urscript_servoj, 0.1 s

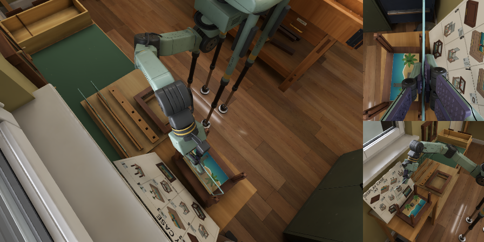R joints 4 111 -68 71 -68 82 -12, 686 450 296, 2 58 -82, 100 -4 0, 2. Torso joints 595. Base. Camera 833 483 894, -30 -27 -91, -77 64 7
servoj([0.0691, 1.9294, -1.1950, 1.2367, -1.1868, 1.4269, -0.2103])
rq_move(250)
set_torso([0.595])
set_base([0.000, 0.000, 0.0000])

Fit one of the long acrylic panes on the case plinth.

servoj([0.0507, 1.9265, -1.2045, 1.2389, -1.1978, 1.4029, -0.1912])
rq_move(254)
